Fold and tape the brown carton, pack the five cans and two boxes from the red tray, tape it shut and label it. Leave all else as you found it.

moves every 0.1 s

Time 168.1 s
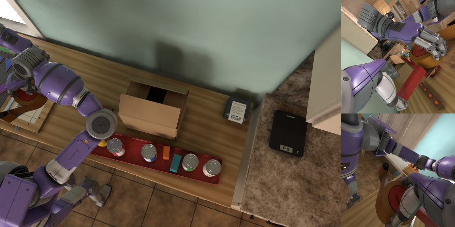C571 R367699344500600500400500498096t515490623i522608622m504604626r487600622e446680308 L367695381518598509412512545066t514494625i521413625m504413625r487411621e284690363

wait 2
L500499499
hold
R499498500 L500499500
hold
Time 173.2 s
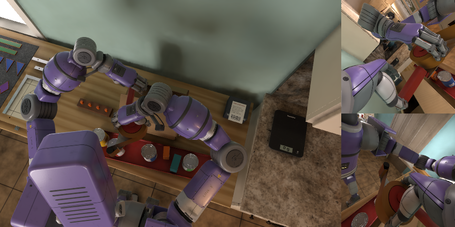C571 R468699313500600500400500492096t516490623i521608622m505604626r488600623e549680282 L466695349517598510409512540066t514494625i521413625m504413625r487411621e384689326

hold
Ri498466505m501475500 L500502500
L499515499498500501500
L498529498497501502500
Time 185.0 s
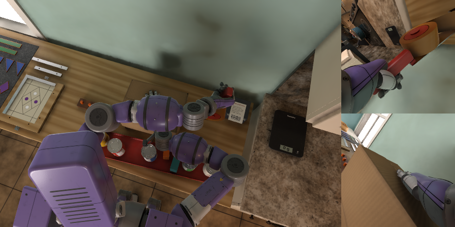C571 R484757345499592538472463588030t556603575i527644596m504654601r482645597e559706273 L553689350525508596418450526000t537426594i520459610m505468573r492474572e449674311

L494535502500500505500e499518507
Rt501499501i499492508 L488524503500501506500e493508508
Rt502498501 L481510505501500507500t499485480
Rt502499501 L479503505501500508500
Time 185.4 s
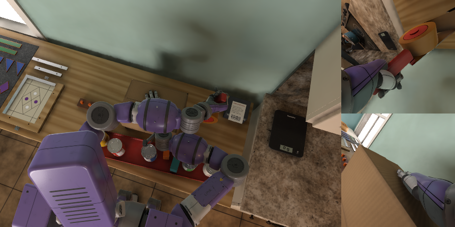C571 R484757345499592539472463588030t556604575i527644597m504653602r482645597e559706272 L549699351525509596422443525000t538425594i520459610m506468572r492475571e446679315

Ri499492508 L485499505
Rt501499501 L492500504500500505500t501485479
hold
hold
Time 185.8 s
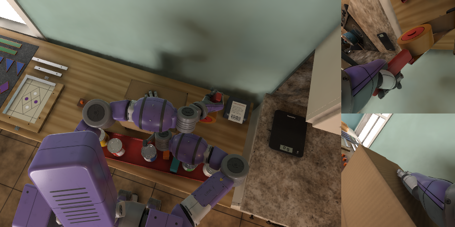C571 R484757345499592538471463588030t556604574i527644596m505654602r482645597e559705273 L546699351525509596422443525000t539425593i520459610m506469572r493476571e443679316

Rt500499502i498491509m500495505 L496488500501502505500
L495476496501503505500t500485480
L494469494501503504500
Rm500495505 L492471495501503503500
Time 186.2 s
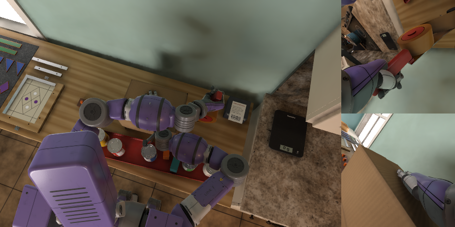C571 R484757345499592539471463588030t556604575i527643597m504653602r482645597e559705273 L545692349527509596422444527000t539425593i520459610m506469572r493476571e442675316

Rt500499501 L481475502499502498500
L468479509497501491500
Rm500495506 L459486513496501488500
Rt499500502 L456490514496501486500e449509519
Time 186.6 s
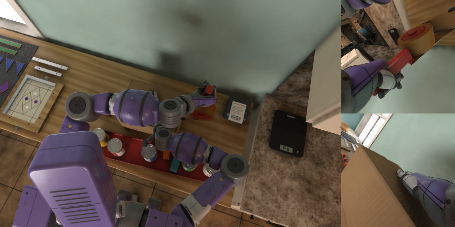C571 R484757345499592538471463588030t556604574i527644597m504653602r482645597e559705273 L535683351530508595414459531000t539425593i520459610m506469573r493476571e428675322

R502508500i498491509 L456494515496500486500
Rm500495505 L456497516495500486500
Rt501499501 L456501515495500486500
Rt500499501 L456504515496500486500
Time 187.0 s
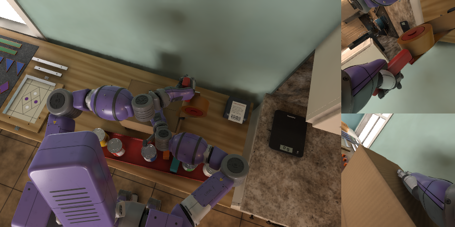C571 R484757345499592539471463588029t555604574i527643597m504653602r482645597e559706273 L517681356532508594407486533000t539425593i520459610m506469573r493476571e408685328

L455508515496500485500
L457511515496501486500
L461512514497501489500
Rt499500502m501496505 L464511513498500492500
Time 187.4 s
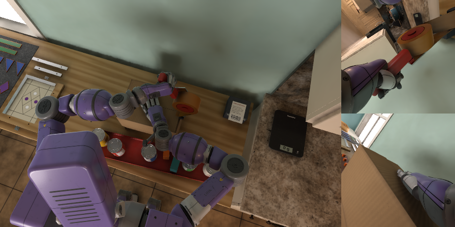C571 R484757345499592539471463588029t555604574i526644597m504653602r482645597e559706273 L500684361534506594407513533000t539425593i520459610m506469573r493476571e390702327

L469510511499500495500
R502507500 L472511510499500497500
R502504498496501499500t500499501i499491509 L475510510500500498500
R501500495495500500500m501496504 L477509509500500499500e475503490
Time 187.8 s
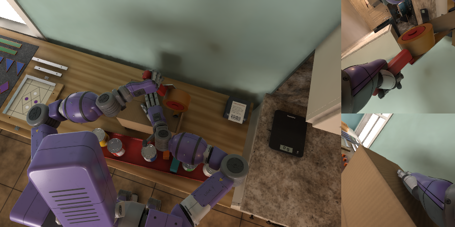C571 R484756345499592538471463588030t555604575i526643597m504653602r482645597e559705273 L488686365535506594409525532000t539425593i520459610m506469573r493476571e378710323

R500492488495499500500t501500500m501496504 L479508508e477499491
R499486479495497501500 L481507507501500502500e480499492
R501489466495491502500t500501499i500495505m501500500 L482506506501500502500e482500492
R503493456496485503500i501497504m500503497 L482506507501500502500e482499491
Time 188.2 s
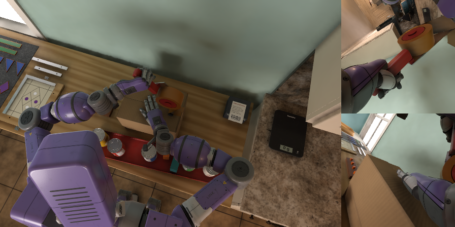C571 R483752336495594533467467588024t556603575i525635605m505650606r482645597e563701268 L480687367535506593410528532000t539425593i520459610m506469573r493476571e371711320

R505498451497482503500i501506494m500503496 L483507506501500502500e482498491
R505500452497482503500t502500499 L482507507501500502500e482497491
R505500463497485502500 L476507509501499502500e478496488
R506499476498490502500t499500500i501504495 L468507511502499502500e473494483
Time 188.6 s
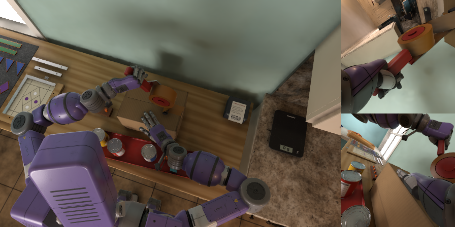C571 R485752316484595527448468579027t557604574i526638603m505653602r482645597e571698250 L472688370535506593410531532000t539425593i520459610m506469573r493476571e363712316

R508500488499494501500t499500500 L461507513501500502500e468492479
R509501494t499500500i501504495 L458507514501500502500e468491477
R509501497499499500500 L457507514501500502500e469490476
R508500499499499500500 L457507514502500502500e471488475
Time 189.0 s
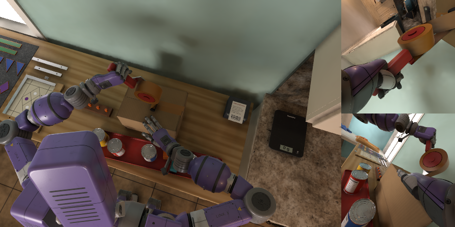C571 R488752312481595525444468576027t556604574i526640602m505653602r482645597e573696243 L455689375535506593411534531000t539425593i520459610m506469573r493476571e351710307

R509501501 L457507514501500502500e474488476
R509501507501501499500 L457506514501499502500e478488477
R510502522502506498500 L460507513502499502500e482489478
R511501538503511496500 L462507513502499502500e484489481
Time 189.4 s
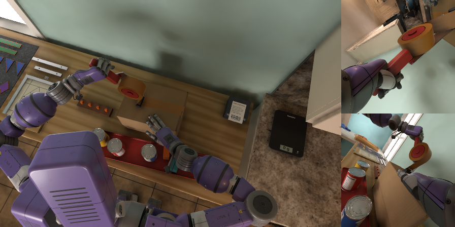C571 R492752316483595527445468577028t556604574i527640602m505653602r482645597e574696243 L438690380535505594412537531000t539425593i520459610m506469573r493476571e342706297

R511503548504514496500 L464509512501500502500e487491483
R510504550505515496500 L464508512501500501500e489492485
R506510538504513497500 L468507510501500501500
R503517524503510498500 L473509508501500501500
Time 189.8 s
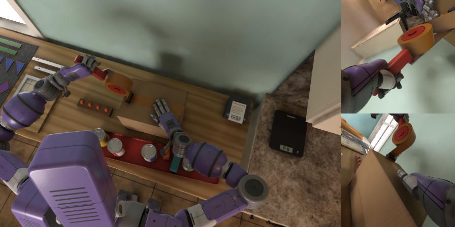C571 R497754335494594534459467585028t556604574i527640601m505653602r482645597e569700255 L424691384536505593414540531000t539425593i520459610m506469573r493476571e338704291

R501515511502506499500 L476509507501500499500
R501513504500503499500i500502498 L477513507499500497500
R500510501t499500500i500501499m499499502 L474516509498500494500
Rt499500501i500500499m499499502 L473517509498499491500
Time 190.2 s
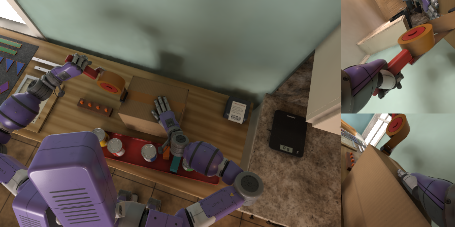C571 R497757338496593538464463586031t555605573i526646594m505655600r482645597e568704257 L414695387536504593418548530000t539425593i520459610m506469573r493476571e336705288

Rm499499502 L472520510497499488500
Rm500498503 L474520509497500487500
Rt500499503i501498501 L474518509496500484500t502483477
Rt501498503i502498501m500497503 L477518507495499484500
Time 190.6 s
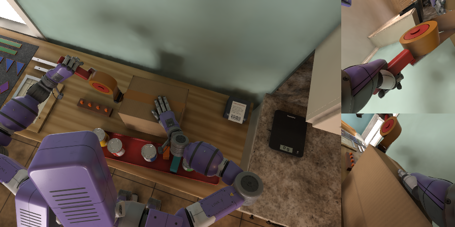C571 R497757338496592538464463586030t554605573i526646595m504655600r482645597e568704257 L403703390536502593428564527000t539426594i520460610m505468573r492474572e336708287

Ri502498501 L486513505496499489500
Rt501498503i502498500
Rt502497503i502499499
Ri502500498m500498503 L500499501
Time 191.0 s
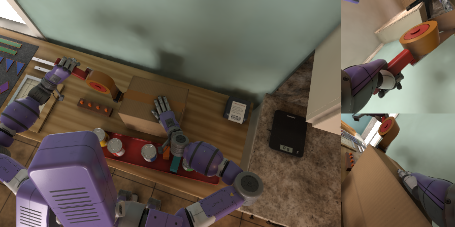C571 R497757338496592538464463586030t555605573i527645594m504654601r482645597e568704257 L399706391536501593434570525000t540426594i520460610m505468573r492474572e336710287

Ri501498500m500497503 L500499501498500498500
Ri501498502m500497504
Rt500498504
Ri500498503m500496504
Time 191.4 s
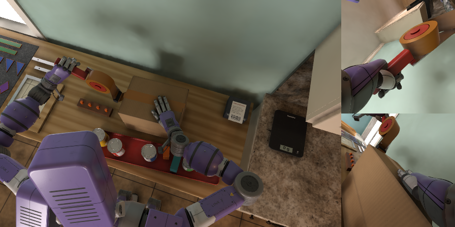C571 R497757338495592538464463586030t555605573i528645593m504655601r482645597e568704257 L399706391536501593434571525000t540426594i520460610m505468573r492474572e336710287

Rt500498505i500498503m500497503
Rt502497505i500498503m500497503 L500501501499500498500
Ri500498503m500496504 L501501502
Rt503497504i500498503
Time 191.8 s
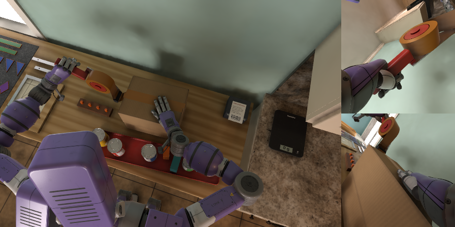C571 R497757338495592538464463586029t555605574i528644595m504654601r482645597e568704257 L399706391536501593434571525000t540426594i520460610m505468573r492474572e337711287

Ri499498504
Rm501496505
Rt504496504i499497503
Rt503496504i499497504 L502505504498499496500
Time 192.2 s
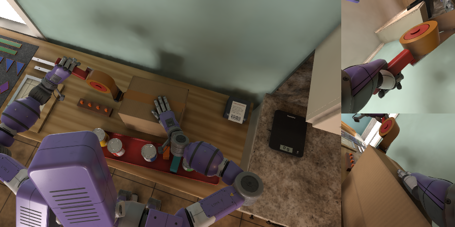C571 R497757338495592538464463586030t555604574i527644596m504653602r482645597e568704257 L399706392536500593434571525000t540426594i520460610m505468573r492474572e337711287

Rt503496504i499497504 L505514510499497492500
Rt503496504i499497504 L507522512498497488500
L506524508497498487500
L504524503496499488500
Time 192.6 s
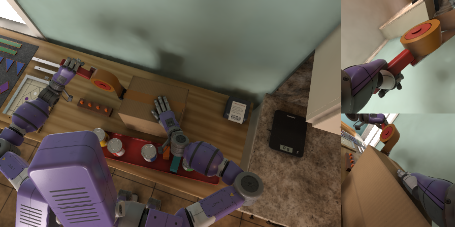C571 R497757338495592538464462586030t555604575i527644596m505653603r482645597e568704257 L401714395533497594443579522000t539426594i520460610m505467573r492473574e341719290

Rt502497504i499497503m500497503 L502525501497499491500
L500526501497499493500t503481475e507512503
Rt503497503i499498502 L500525501497499494500
Ri499497503 L501518501497499494500
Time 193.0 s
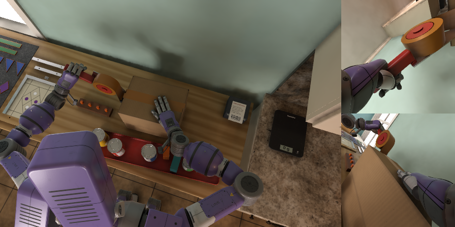C571 R496757338495592538464462586029t555604575i527644596m504653603r482645597e568704257 L400724395533497594448583521000t539427594i520461609m505467573r492472575e344724291

L502510500
Rt504497503m500498503 Lr501504493
hold
hold
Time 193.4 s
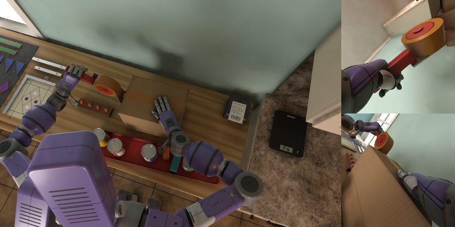C571 R496757338495592538464462586029t555604574i527644596m504653602r482645597e568704257 L400727395533497594449583521000t539427595i520461609m505467573r492472575e344725291

Rt505496503m500497503 L510489499500499504500
Rt504496503m500496504 L517478497503499512500
Ri499496504m501497503 L519470495504499515500
Rt504496503m500498502 L514469496503500515500
